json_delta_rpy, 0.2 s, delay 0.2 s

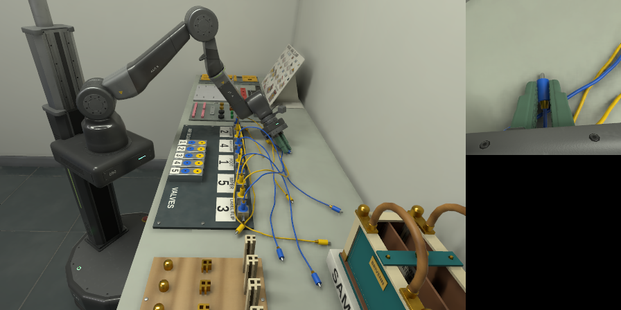R 602 429 12, 71 -7 -70, -9 -100 0, 13. Camera 946 -493 570, -46 71 -53, 82 57 4

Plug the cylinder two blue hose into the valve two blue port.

{"arm": {"position": {"x": -0.5, "y": -1.6, "z": 20.7}, "grip": 0.00}}
